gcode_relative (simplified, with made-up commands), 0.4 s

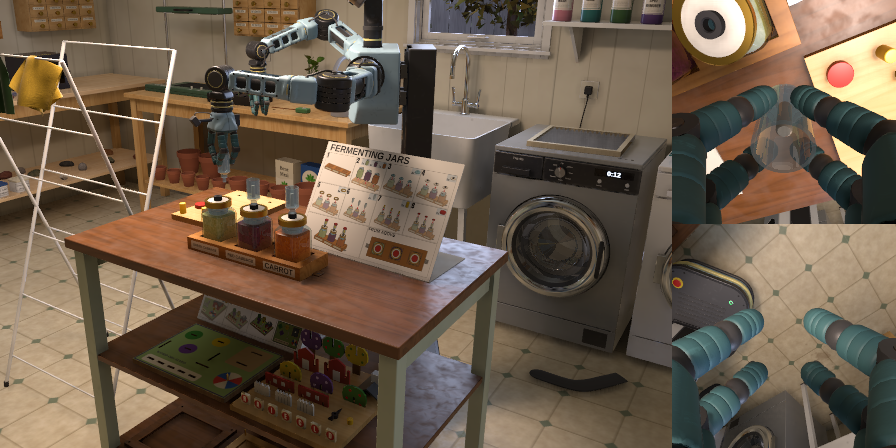R 474 -251 231, 0 0 -100, 39 -92 0, 22, tips 19 -19 131, 19 19 131, -19 19 131, -19 -19 131. L 448 466 224, 1 4 -100, 61 -79 -2, 7, tips 19 11 129, 19 -12 130, -19 -12 130, -19 12 130. Base. Camera 25 2218 678, 6 -94 -34, -100 -7 1

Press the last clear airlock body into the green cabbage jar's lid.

T1 G91 G1 X-0.1 Y0.3 Z0.1 A0.0 B0.0 C0.0 S22.1
T2 G91 G1 X-6.6 Y55.3 Z-0.2 A0.3 B-0.4 C-0.1 S0.2
